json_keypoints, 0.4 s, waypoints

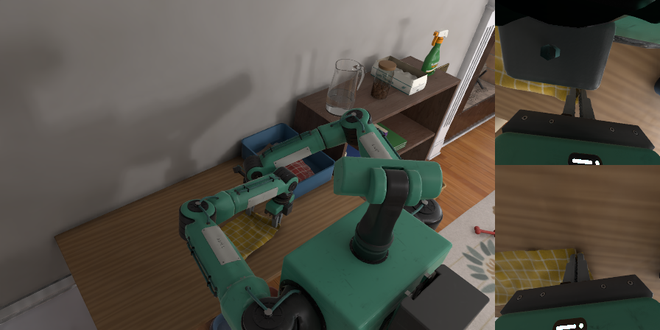R 597 -138 18, -1 6 -100, 19 -98 -6, 3. L 492 -180 22, 0 6 -100, 19 -98 -6, 8. Base. Camera -176 545 1158, 57 -49 -66, -62 -78 4
{"right": {"points": [598.3, -145.4, 138.1, 594.4, -127.0, 19.0, 598.8, -149.2, 17.6]}, "left": {"points": [492.3, -186.8, 141.9, 494.8, -193.4, 21.2, 489.5, -165.6, 22.9]}, "base": [0.0, 0.0, 0.000]}

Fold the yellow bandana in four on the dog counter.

{"right": {"points": [598.8, -146.1, 165.0, 592.4, -119.7, 47.6, 596.9, -142.3, 44.5]}, "left": {"points": [488.0, -188.4, 168.3, 492.5, -186.0, 47.7, 487.7, -160.3, 50.9]}, "base": [0.0, 1.0, 0.000]}
